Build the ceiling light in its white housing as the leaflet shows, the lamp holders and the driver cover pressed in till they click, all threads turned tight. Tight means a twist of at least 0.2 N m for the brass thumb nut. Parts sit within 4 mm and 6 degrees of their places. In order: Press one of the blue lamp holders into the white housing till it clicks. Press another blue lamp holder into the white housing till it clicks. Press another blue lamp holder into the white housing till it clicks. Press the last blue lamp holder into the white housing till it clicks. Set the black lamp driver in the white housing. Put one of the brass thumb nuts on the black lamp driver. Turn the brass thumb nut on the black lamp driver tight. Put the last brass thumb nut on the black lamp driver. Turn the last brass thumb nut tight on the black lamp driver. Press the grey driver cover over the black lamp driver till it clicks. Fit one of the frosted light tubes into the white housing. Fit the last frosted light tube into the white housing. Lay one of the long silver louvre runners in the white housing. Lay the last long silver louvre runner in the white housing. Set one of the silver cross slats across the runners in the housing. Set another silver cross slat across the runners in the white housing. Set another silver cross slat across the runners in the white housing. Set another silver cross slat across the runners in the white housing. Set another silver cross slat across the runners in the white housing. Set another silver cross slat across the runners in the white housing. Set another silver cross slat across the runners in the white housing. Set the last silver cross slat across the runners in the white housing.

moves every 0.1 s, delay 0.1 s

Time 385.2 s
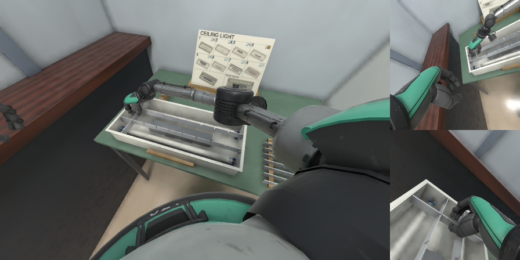C554 R424620365484599505406483529014t515532625i524562625m506561625r490540566l478539559e527562315 L391563292500600500504500400018t515470624i524437625m506436625r490460566l479460559e382559196 E478553

R500467500
R500473500e507487507
R500484500e504490505
R500493500
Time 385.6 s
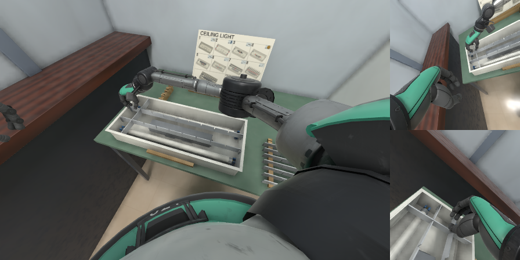C554 R424609365484598505406483529014t515532625i524562625m506561625r490540566l478539559e530557318 L391563292500600500504500400018t515470624i524437625m506436625r490460566l479460559e382559196 E478553

hold
hold
B500500499
B497502489
B493505472
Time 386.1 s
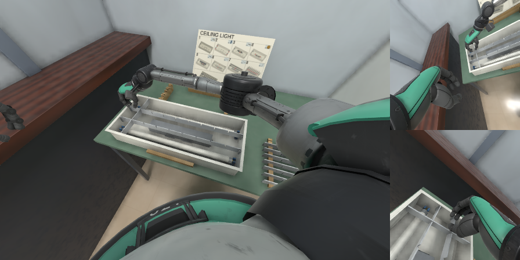C554 R424609364484599505406483528014t515532625i524562625m506561625r490540566l478539559e530556318 L391563292500600500504500400018t515470624i524437625m506436625r490460566l479460559e382559196 E478553

B490508456
B489508449
B489508452
B492506465
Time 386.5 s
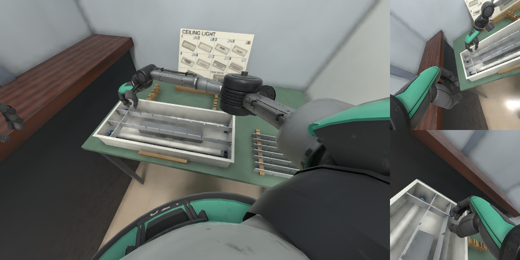C554 R424609365484599505406483529014t515532625i524562625m506561625r490540566l478539559e530556319 L391563292500600500504500400018t515470624i524437625m506436625r490460566l479460559e382559196 E478553

B496503483
hold
hold
hold
